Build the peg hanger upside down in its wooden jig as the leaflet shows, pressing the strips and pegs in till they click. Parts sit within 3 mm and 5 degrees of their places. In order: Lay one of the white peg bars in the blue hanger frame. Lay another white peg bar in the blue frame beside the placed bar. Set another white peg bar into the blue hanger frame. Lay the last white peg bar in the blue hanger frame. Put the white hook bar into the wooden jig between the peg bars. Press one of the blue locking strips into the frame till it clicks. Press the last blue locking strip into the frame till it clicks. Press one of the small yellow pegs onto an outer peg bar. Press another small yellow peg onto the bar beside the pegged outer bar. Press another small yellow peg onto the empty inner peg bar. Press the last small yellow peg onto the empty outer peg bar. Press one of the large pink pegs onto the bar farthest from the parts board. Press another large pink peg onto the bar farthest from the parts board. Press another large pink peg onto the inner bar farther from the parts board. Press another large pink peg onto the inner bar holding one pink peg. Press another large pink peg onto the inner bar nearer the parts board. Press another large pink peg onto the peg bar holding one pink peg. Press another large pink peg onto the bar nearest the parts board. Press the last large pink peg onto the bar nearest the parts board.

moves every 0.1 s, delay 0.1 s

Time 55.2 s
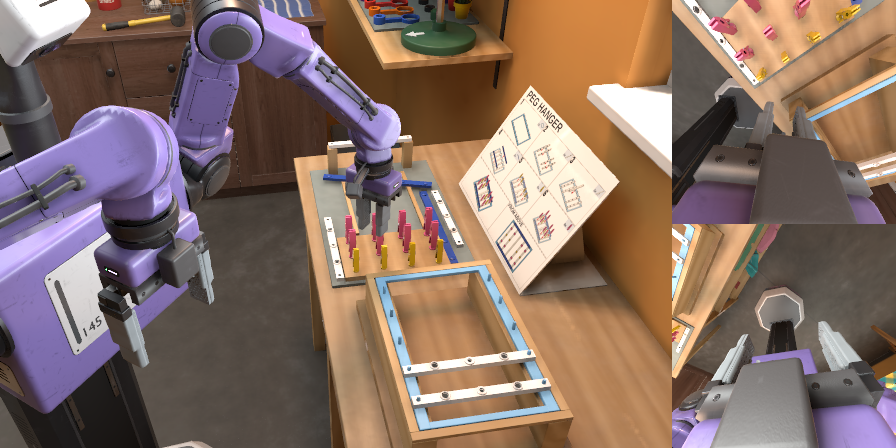C537 R452628371500600500450500413094e384590325 L510690499500600499585499447030e460577465

L465496567501474501500e516505509
L465502566501474501500e519505520
L466511565501474500500e522506533
L469525559501474500500
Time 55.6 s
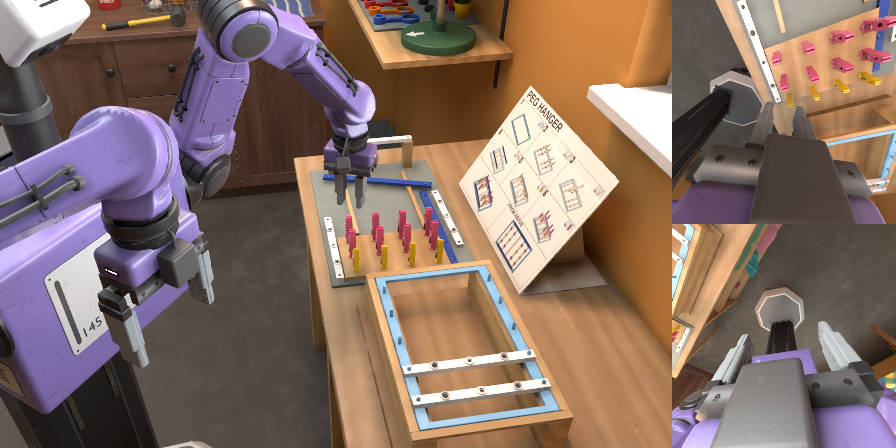C537 R452628371500600500450500413094e384590325 L500689517500600499595500470030e464578468

L474541551501473500500
L480553539501475501500
L485560528501478501500
L490559518502483501500
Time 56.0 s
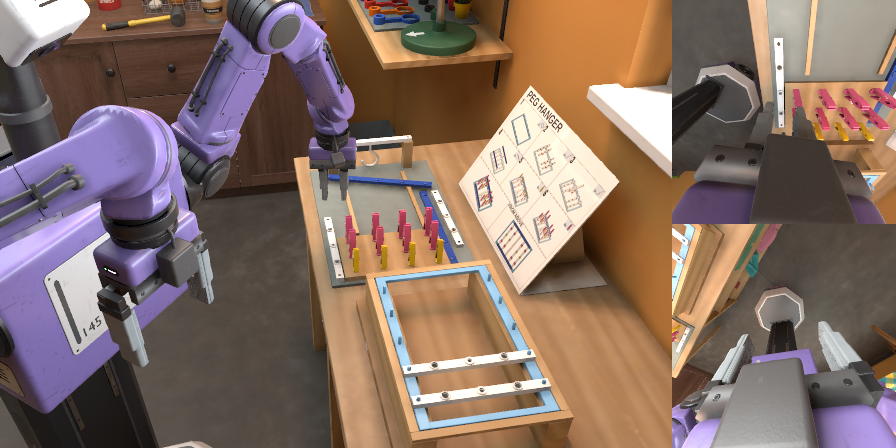C537 R452628371500600500450500413094e384590325 L492700534500600499600499498030e473581483

L494553510502488500500
L497542506
L499530503501497500500
L499519501
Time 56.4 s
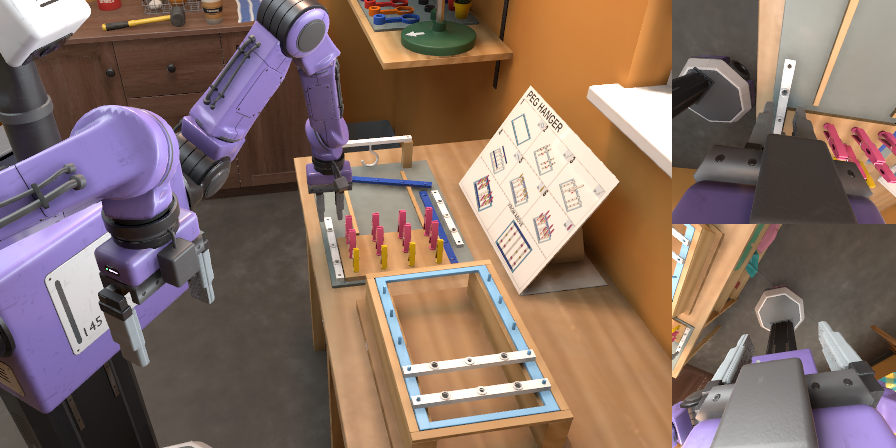C537 R452628371500600500450500413094e384590325 L490718538500600500599500513030e481590500

hold
L500504500
hold
hold
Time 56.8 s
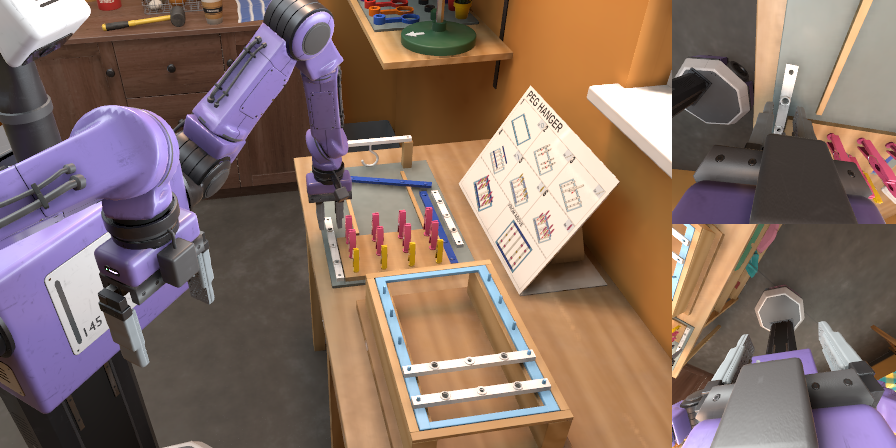C537 R452628371500600500450500413094e384590325 L490722539500600500599500514030e482592502

L500504500
L500509500
L500515499
L500517500
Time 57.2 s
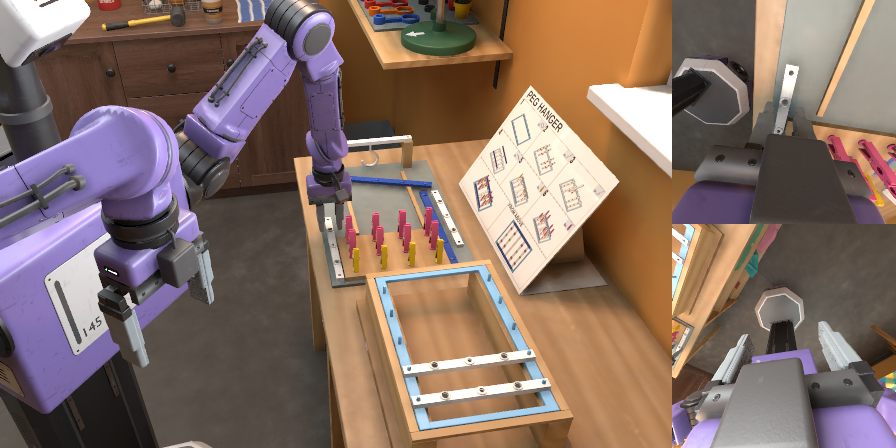C537 R452628371500600500450500413094e384590325 L490724539500600500599500514030e482592503

L500516500
L500512500
hold
hold
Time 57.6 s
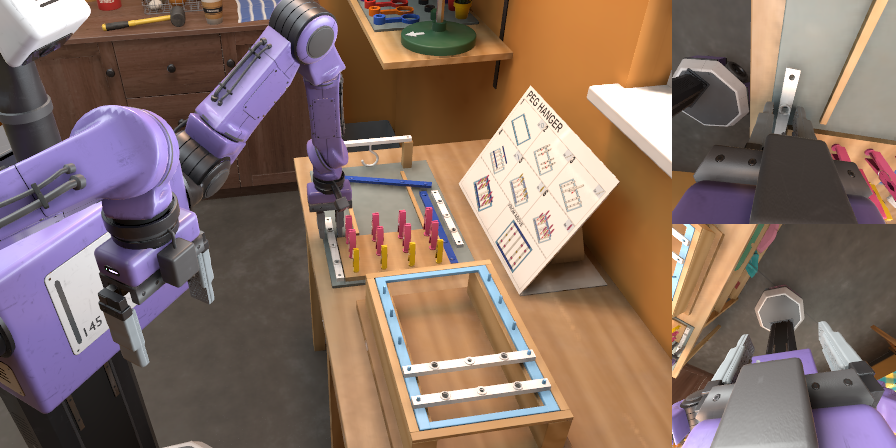C537 R452628371500600500450500413094e384590325 L490728539500600500599500514030e483596507

hold
L500500500500500500478
hold
hold
